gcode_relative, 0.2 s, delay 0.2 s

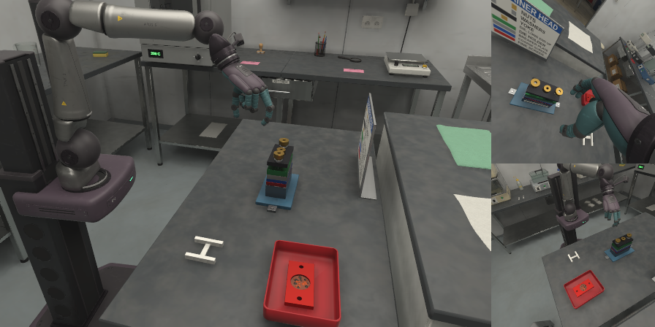R 551 21 242, 0 0 -100, 93 -37 0, 69, tips 15 5 124, 24 89 126, 7 89 126, -10 40 66, -21 39 59. Base. Camera 647 -813 573, -11 87 -49, 99 13 1

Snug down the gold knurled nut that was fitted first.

M2
